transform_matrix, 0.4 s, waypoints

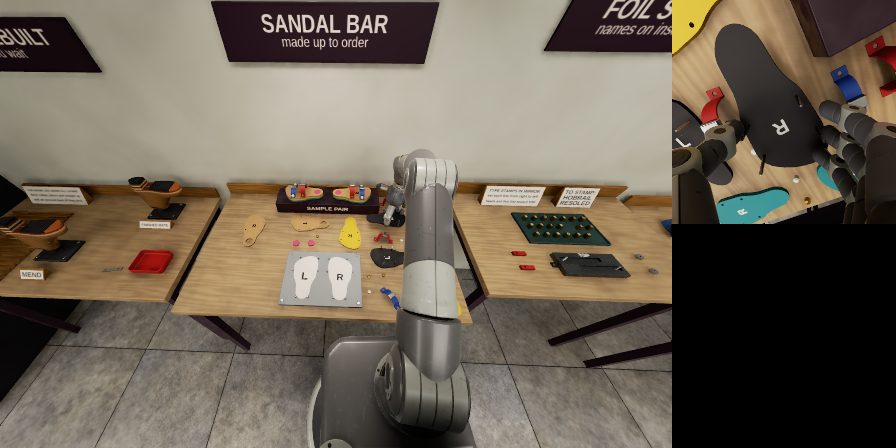R 750 -127 909, 0 -1 -100, 83 -56 1, 88, tips 0 -58 176, 30 47 178, 0 53 178, -30 47 178. Base. Camera 18 155 1701, 65 -1 -76, -1 -100 0
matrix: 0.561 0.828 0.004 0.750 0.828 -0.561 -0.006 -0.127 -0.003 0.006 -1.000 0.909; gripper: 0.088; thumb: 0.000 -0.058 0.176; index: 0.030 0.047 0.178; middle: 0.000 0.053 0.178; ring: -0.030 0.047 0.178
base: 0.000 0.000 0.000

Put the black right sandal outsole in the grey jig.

matrix: 0.225 0.974 -0.004 0.688 0.974 -0.225 -0.005 -0.066 -0.006 -0.003 -1.000 0.937; gripper: 0.072; thumb: 0.000 -0.056 0.176; index: 0.030 0.046 0.178; middle: 0.000 0.050 0.178
base: 0.001 0.000 0.001
